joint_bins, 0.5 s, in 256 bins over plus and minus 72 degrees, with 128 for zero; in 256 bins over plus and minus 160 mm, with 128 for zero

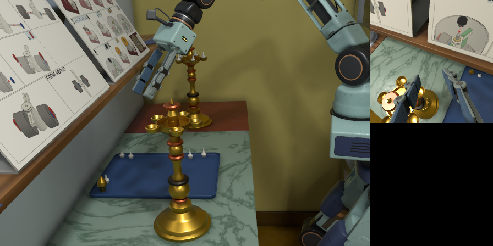R joints 35 39 83 102 -45 36 7, 554 322 367, 39 52 -76, 80 -60 0, 52. Torso joints 364. Base. Camera 110 1185 630, 34 -87 -36, -94 -34 -7

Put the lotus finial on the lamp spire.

107 130 89 130 108 108 157 90 128 128 128 128
